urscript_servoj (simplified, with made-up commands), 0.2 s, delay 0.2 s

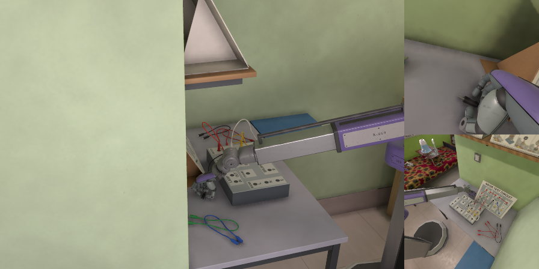R joints 42 74 282 -11 -39 28, 671 -568 796, 8 8 -99, 47 -88 -3, 8, tips 17 28 104, 18 67 104, 6 36 87, -9 31 78, -18 32 70. Torso joints 714. Base. Camera 1617 687 1928, -53 -71 -47, -80 60 0
servoj([0.7390, 1.2829, 0.282, -0.1863, -0.6775, 0.4889])
rq_move(232)
set_thumb([0.017, 0.028, 0.104])
set_index([0.018, 0.067, 0.104])
set_middle([0.006, 0.036, 0.087])
set_ring([-0.009, 0.031, 0.078])
set_little([-0.018, 0.032, 0.070])
set_torso([0.714])
set_base([0.000, 0.000, 0.0000])

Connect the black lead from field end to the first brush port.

servoj([0.7393, 1.2806, 0.282, -0.1853, -0.6807, 0.4882])
rq_move(254)
set_thumb([0.017, 0.033, 0.104])
set_index([0.018, 0.060, 0.104])
set_middle([0.006, 0.036, 0.086])
set_ring([-0.009, 0.031, 0.077])
set_little([-0.017, 0.033, 0.070])
set_base([0.000, 0.000, -0.0001])
